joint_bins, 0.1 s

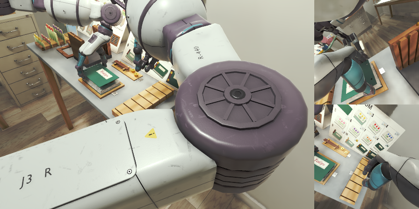R joints 140 27 -92 100 88 -84 66, 720 43 191, -34 -4 -94, 93 13 -34, 14, tips 21 40 153, 34 75 154, 10 75 155. L joints 132 54 -102 96 123 -107 -128, 640 316 58, -1 -1 -100, 99 14 -1, 101, tips 21 -1 153, 30 -123 156, 5 -122 155. Torso joints 295. Base. Camera 369 -446 578, 48 54 -69, 78 -62 6

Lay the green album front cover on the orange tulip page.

128 128 128 128 128 128 128 30 128 128 128 128 128 128 128 128 128 127 129 129 128 129 129 127 184 128 128 128 128 128 128 128 128 128 128 128 128 128
